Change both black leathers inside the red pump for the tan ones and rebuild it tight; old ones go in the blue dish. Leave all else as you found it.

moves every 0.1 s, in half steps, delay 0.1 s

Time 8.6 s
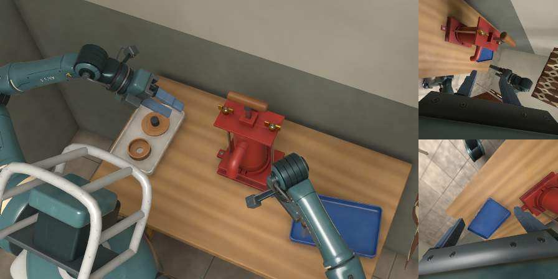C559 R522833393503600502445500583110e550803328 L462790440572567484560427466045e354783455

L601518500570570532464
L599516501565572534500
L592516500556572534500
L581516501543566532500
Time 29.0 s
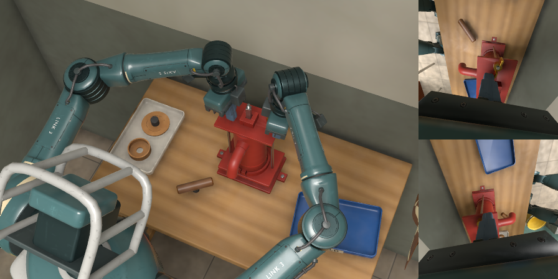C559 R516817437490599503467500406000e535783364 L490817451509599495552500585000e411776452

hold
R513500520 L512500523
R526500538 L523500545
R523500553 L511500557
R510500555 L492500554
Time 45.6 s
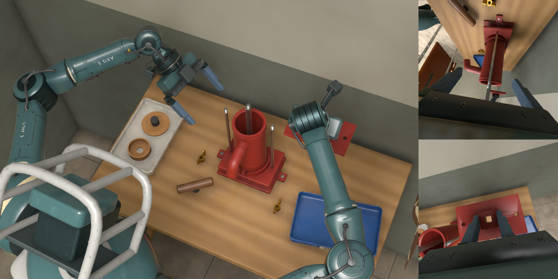C559 R543819443521587545591500458036e546786346 L477821462558571459558500581110e375796460

R514604522e495540512 L587500464
R514600522e492542515 L565504473
R513602520499502498500e488546520 L541504484
R511604521e484546526 L519502493
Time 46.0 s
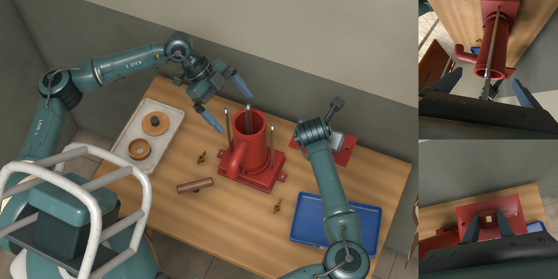C559 R547842448521587545591500458036e545795348 L494820454557571459558500581110e391794460

R509600522
R507598514
R504592507
R498572501
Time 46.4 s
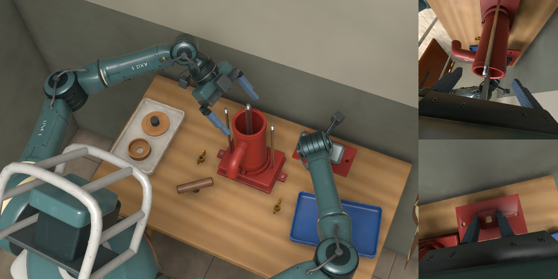C559 R550865452522587544590499457036e541806353 L497820454558571459558500581110e393795459

R496546500
R496528502
R498516501
R497506499
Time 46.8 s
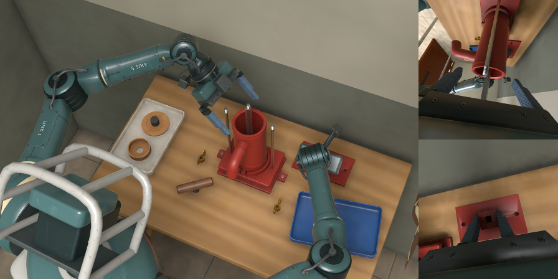C559 R550877453522587545590500457036e538812355 L497820454558571459558500581110e393795459

hold
hold
R497502499
R497502499500500500511
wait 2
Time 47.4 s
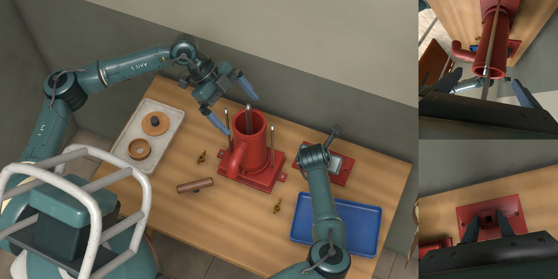C559 R549877453521587545590500457042e538812355 L496820453558571459558500581110e393795459

hold
R500498500500500500515
R497488495 L505506497
R495474489500498500500 L511516495
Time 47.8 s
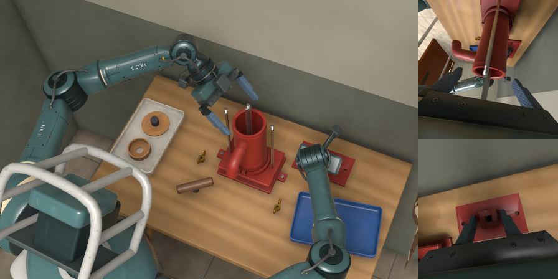C559 R549877453521587545590500457056e538812355 L496820453558571459558500581110e393795459

R490452480496490502500 L515528490
R483432475496480505500 L518532486
R478412475495464507500 L518528486
R475404477492452511500 L513520491500500500460
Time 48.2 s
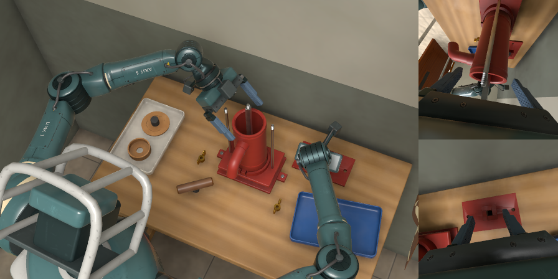C559 R547868449517588545593501464062e542808350 L499825452558571459558500581110e395797459

R474400480495446512500 L507510496500500500460
R472400481497444513500 L502504499500498500460
R472398481501444511500
R472396481505444511500 L498500501500500500500
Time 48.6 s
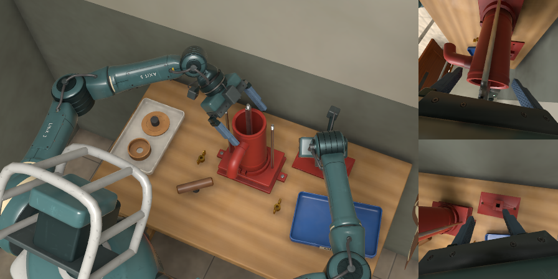C559 R541847444494590544600507501062e546800344 L501828450558571459558500582109e396798458

R468398481509444513500 L500498500500502500460
R462402483514442513500 L500498500500500500460
R448416495519440515500 L500500500500500500460
R430430509524438517478 L500500500500500500490
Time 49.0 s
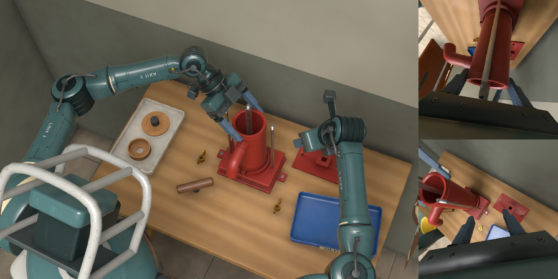C559 R535826440469585542590513541062e547794343 L501828450558571459558500582082e396798458

R415456523526444516500 L500500500500500500490
R406476532530448514500 L500500500500500500490
R405490535530454514500
R416498534528462515500e478522536
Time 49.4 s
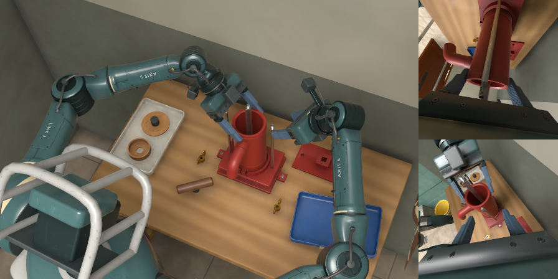C559 R518814443443573538563510577062e543796351 L501828450558571459558500582082e396798458

R439500526522474511500e482516527
R463500516514486506500
R481500507508494503500
hold
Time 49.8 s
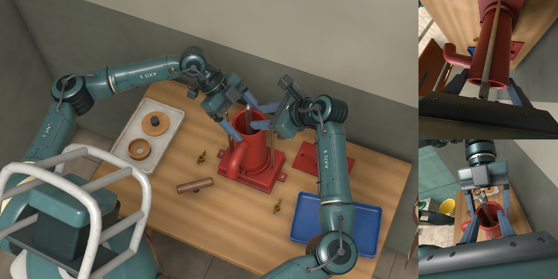C559 R504814449430562535545501589040e540800357 L501828450558571459558500582082e396798458

hold
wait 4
R502500499
hold
hold
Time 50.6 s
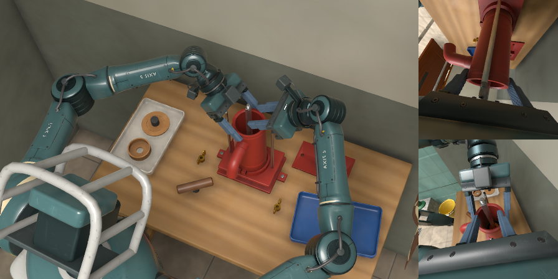C559 R503814449429561535544500590040e539801357 L501828450558571459558500582082e396798458

hold
R495504503
R488510506
R479516511
R475518513
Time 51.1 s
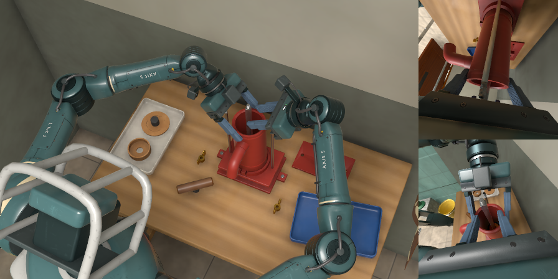C559 R502815450429561535544500590040e539801357 L501828450558571459558500582082e396798458

R479516511
R483512506
R493506504
hold
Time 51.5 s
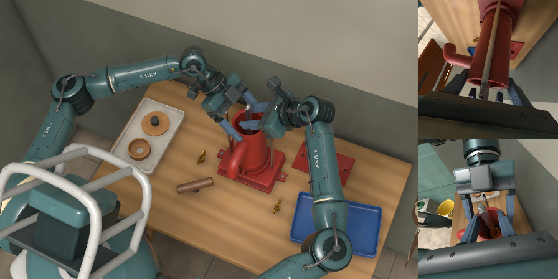C559 R498818452429561535544500590040e538803359 L501828450558571459558500582082e396798458

hold
R500500500499500498460
hold
R500500500500500500500
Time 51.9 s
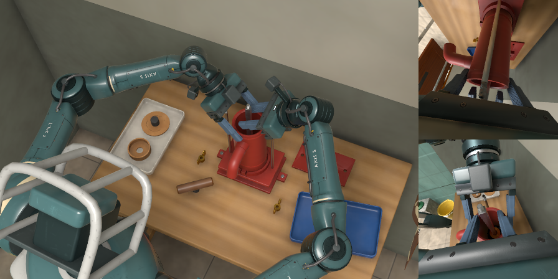C559 R498819452429562535544500590037e538803359 L501828450558571459558500582082e396798458

hold
hold
hold
hold
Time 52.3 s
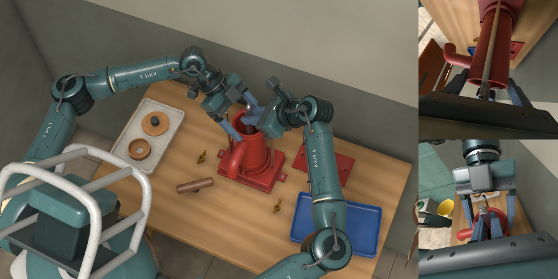C559 R497819452429562535544500590012e538803359 L501828450558571459558500582082e396798458

hold
R500492500
R500484500
R500472500
R500460500
R499450498
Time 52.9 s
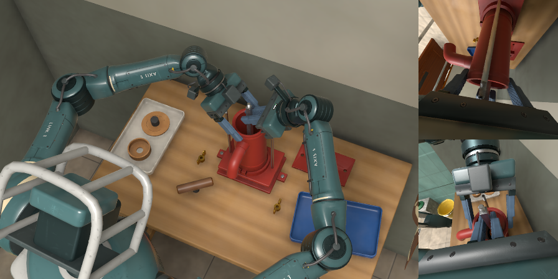C559 R498818452430563534545501590012e538802360 L501828451558571459558500582082e396798458

R499448498
R503446496
R503452496
R503466496
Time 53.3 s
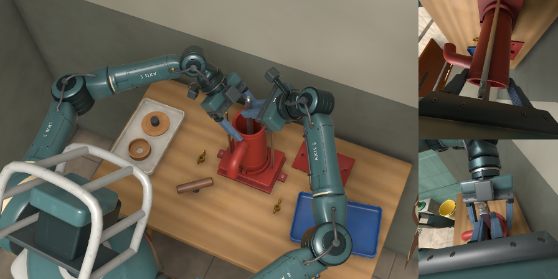C559 R498811452430562534544500590012e537799361 L501828451558571459558500582082e396798458

hold
hold
R501484497
R501482497
R501472497
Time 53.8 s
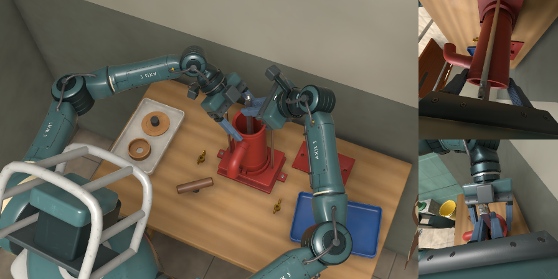C559 R498809452430562534544500590012e537798361 L501828451558571459558500582082e396798458

R501462497
R501452497
R501446497
R501444497
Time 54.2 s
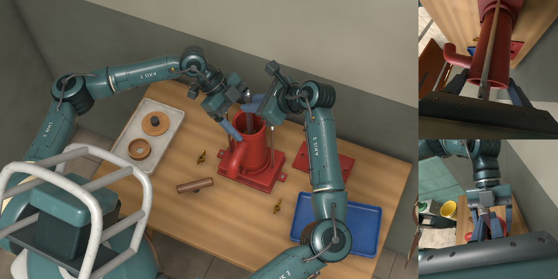C559 R498805452430563534544501590012e537796362 L501828451558571459558500582082e396798458

R501444497
R503444496502500504500
R503442496
R501442497
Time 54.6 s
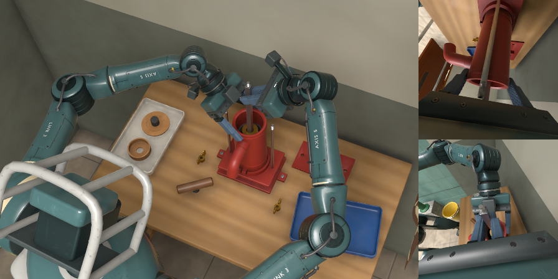C559 R498797452430562534544501590012e536791363 L501828451558571459558500582082e396798458

R501442497
R501444497
R501444497
R500444496
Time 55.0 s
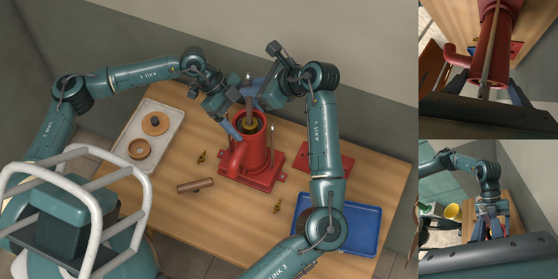C559 R498788452429562534544501590012e535786365 L501828451558571459558500582082e396798458

R500444496
R501444497504500503500
R501444497
R500448496
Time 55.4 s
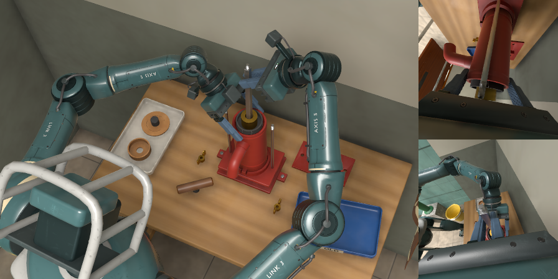C559 R498780452429562534544501590012e533782366 L501828451558571459558500582082e396798458

R500454496
R502486499
hold
hold
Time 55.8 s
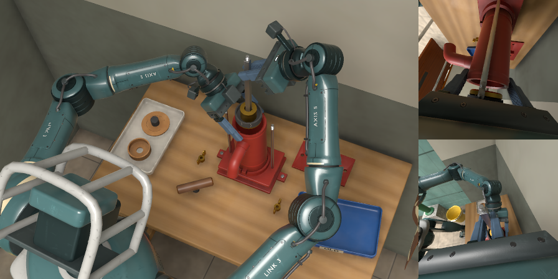C559 R498774452429561535544500590012e531777367 L501828451558571459558500582082e396798458

R501498497
R501494497
R501484497
R500472496
R502466479
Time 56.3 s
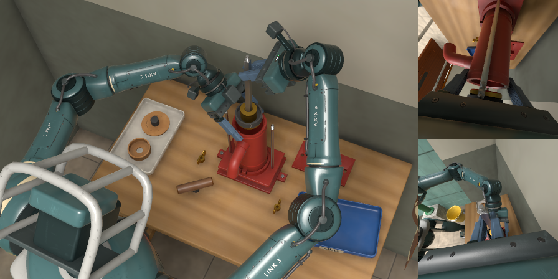C559 R498773452429561535544501590012e531777367 L501828451558571459558500582082e396798458

R506468454
R511478425
R511492407499500498500
R502516402
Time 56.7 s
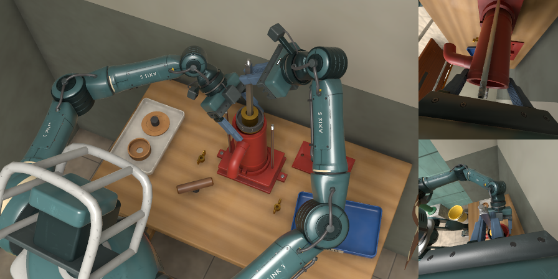C559 R499768443429561535544500590012e536776361 L501828451558571459558500582082e396798458

R488538410
R474560419
R469570431e532548425
R465574437e524538432
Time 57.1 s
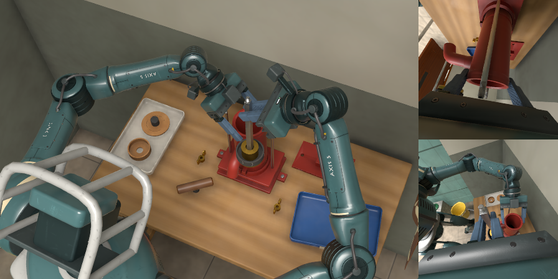C559 R497776424430562535545500589012e546786344 L501828451558571459558500582082e396798458

R463578440499498498500
R461580450499496498500
R457586459499494498500
R455590469500490500500
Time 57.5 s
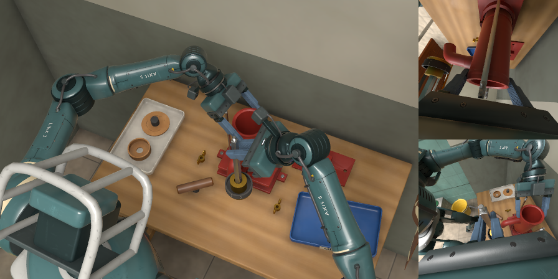C559 R489793412430562534544500590012e550795330 L501828451558571459558500582082e396798458

R453590479498490501500
R459592485498490501500
R464594487497490499500
R479592490
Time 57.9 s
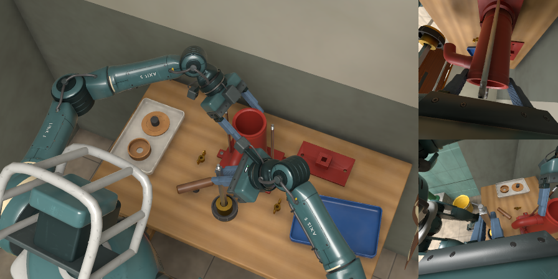C559 R479813407427562529537500593012e550804326 L501828451558571459558500582082e396798458

R491586496e494534488
R499566498500500500500e495522489
R501546497e496512493
R501526497e496510497
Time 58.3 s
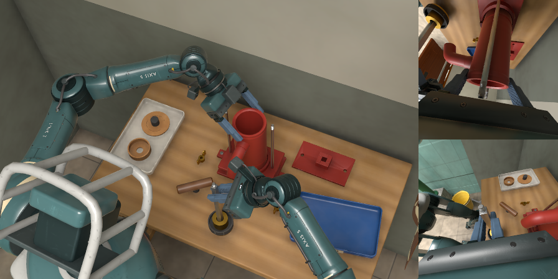C559 R476832406427562527535500594012e548812324 L501828451558571459558500582082e396798458

R501516497e497506499
R502506499e498502501
Re499500503
hold
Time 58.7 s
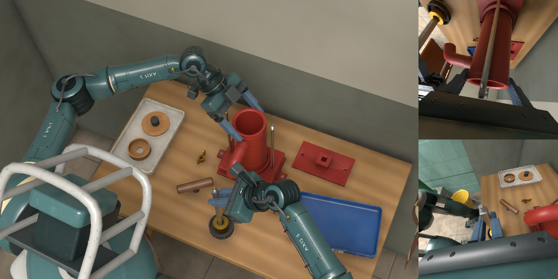C559 R476836406427562527535500594012e548813323 L501828451558571459558500582082e396798458

hold
L499490498
L499478498
L500458500
L502434499
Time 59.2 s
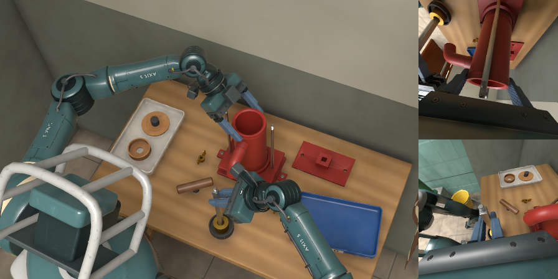C559 R477836406426562527535500594012e548813323 L501828451557572460558500582082e396798458

L502412499
L498396501
L497384504
L498378501
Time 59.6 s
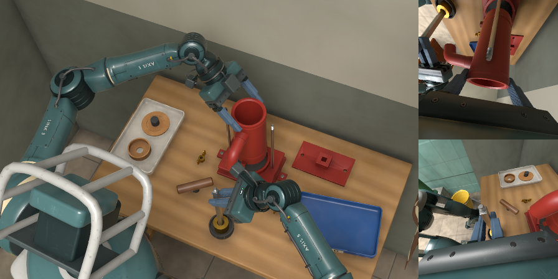C559 R477836406426562527535500594012e548813323 L501813450557572460558500581082e398790458

L500380500
L500380500
L500380500
L498386501
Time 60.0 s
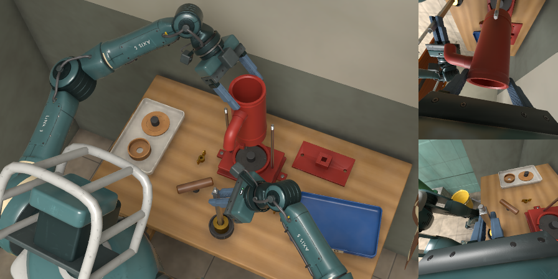C559 R477836406426562527535500594012e548813323 L501790451556572459558500581082e402778456

L495404503
L489426505
R498500501 L476452515
R496508502499500498528 L457472526
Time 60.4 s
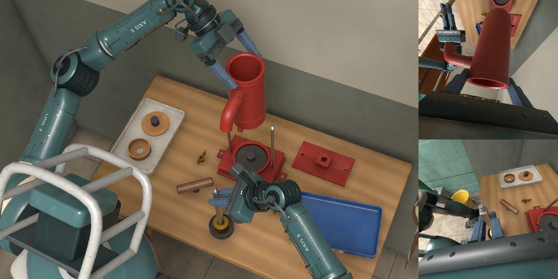C559 R477836406426562527535500594012e548813323 L500771451557572459558500581082e407768452

L434488543497500499500
L420492550497502499500
L412494552
L414494551496502497500
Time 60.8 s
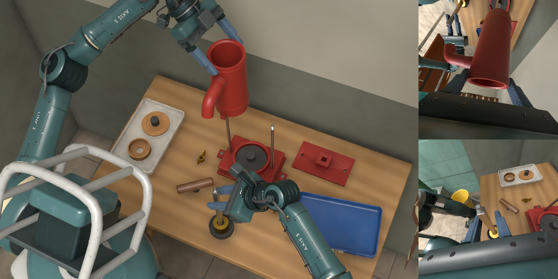C559 R476837406427563527535501594034e548814323 L488769459557572459558500581082e398768454

L429504545
R501498497 L452520538
R508490494 L477542530
R521482494499500498500 L494562528
